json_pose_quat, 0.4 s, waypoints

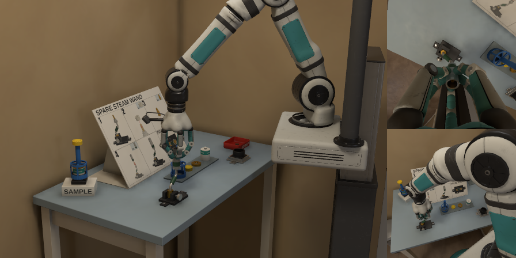R 481 148 157, 1 0 -100, -65 -76 -1, 18, tips 0 -15 146, 17 -3 146, 11 15 146, -11 14 145, -15 -4 145. Base. Camera 10 1860 814, 22 -93 -31, -97 -24 1
{"arm": {"position": [0.481, 0.148, 0.157], "rotation": [0.002, -0.937, 0.349, -0.004], "gripper": 0.018, "thumb": [0.000, -0.015, 0.146], "index": [0.017, -0.003, 0.146], "middle": [0.011, 0.015, 0.146], "ring": [-0.011, 0.014, 0.145], "little": [-0.015, -0.004, 0.145]}, "base": [0.000, 0.000, 0.000]}

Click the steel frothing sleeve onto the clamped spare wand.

{"arm": {"position": [0.481, 0.149, 0.160], "rotation": [-0.001, -0.935, 0.356, 0.001], "gripper": 0.014, "thumb": [0.000, 0.010, 0.127], "index": [-0.018, 0.006, 0.118], "middle": [-0.011, -0.016, 0.118], "ring": [0.010, -0.013, 0.119], "little": [0.018, 0.006, 0.118]}, "base": [-0.001, 0.000, 0.000]}
